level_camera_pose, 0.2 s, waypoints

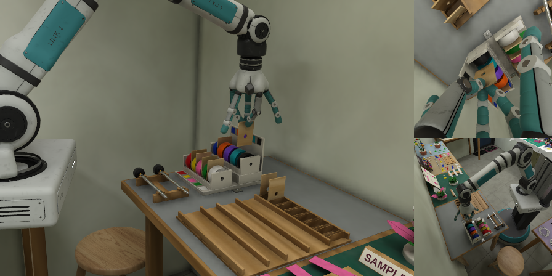R 122 265 1091, 2 99 10, -51 -8 86, 2, tips 0 -7 146, 95 -31 143, 6 8 147, -6 7 148, -89 -29 145. Base. Camera 448, 1 28 96, 100 -4 0
R531566523502599510449492586002t500500500i500500500m500500500r500500500l500500500 B500500500

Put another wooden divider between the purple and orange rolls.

R526567534501599511449491586000t500509495i504499497m494492495r507491494
